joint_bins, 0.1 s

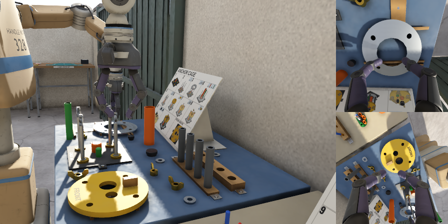R joints 135 44 -127 131 -67 20 21, 307 -299 222, 0 0 -100, -87 50 0, 26, tips 0 -22 146, 0 21 146. L joints 101 27 -124 93 -61 9 66, 407 254 74, -2 0 -100, -1 100 0, 45, tips 0 31 146, 0 -31 146. Torso joints 549. Base. Camera 182 -869 367, 38 89 -24, 92 -38 3

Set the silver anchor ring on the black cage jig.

128 128 128 128 128 128 128 53 128 128 128 128 128 128 121 126 127 122 132 125 125 93 128 128 128 128 128 128 128 128 128 128
